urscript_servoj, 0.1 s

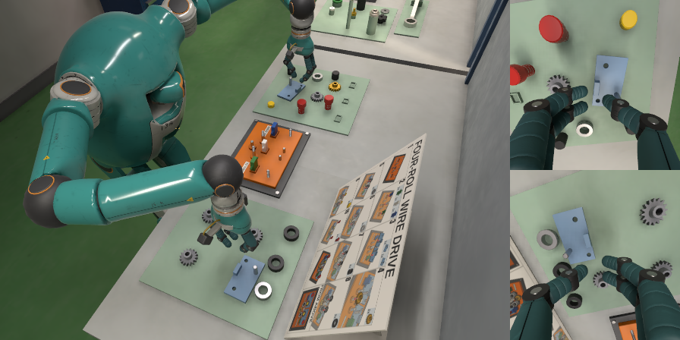R joints 95 79 -64 90 96 -93 -132, 537 -341 89, 1 1 -100, -97 23 -1, 18, tips 0 -18 145, 12 17 147, -12 17 147. L joints 91 88 -62 113 -81 90 -142, 450 315 76, 0 0 -100, -98 18 0, 18, tips 0 18 146, 12 -17 146, -12 -17 147. Torso joints 424. Base. Camera 768 -661 786, -31 57 -76, 91 41 -6
servoj([1.6608, 1.3712, -1.1133, 1.5715, 1.6839, -1.6314, -2.3105]) # right
rq_move(219) # right
set_thumb([0.000, -0.018, 0.145]) # right
set_index([0.012, 0.017, 0.147]) # right
set_middle([-0.012, 0.017, 0.147]) # right
servoj([1.5806, 1.5359, -1.0793, 1.9749, -1.4132, 1.5640, -2.4857]) # left
rq_move(219) # left
set_thumb([0.000, 0.018, 0.146]) # left
set_index([0.012, -0.017, 0.146]) # left
set_middle([-0.012, -0.017, 0.147]) # left
set_torso([0.424])
set_base([0.000, 0.000, 0.0000])

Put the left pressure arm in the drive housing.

servoj([1.6272, 1.3846, -1.1224, 1.5224, 1.6706, -1.6024, -2.5635]) # right
rq_move(218) # right
servoj([1.5564, 1.5437, -1.0883, 1.9758, -1.4294, 1.5389, -2.5235]) # left
rq_move(218) # left
set_base([0.000, 0.000, -0.0001])
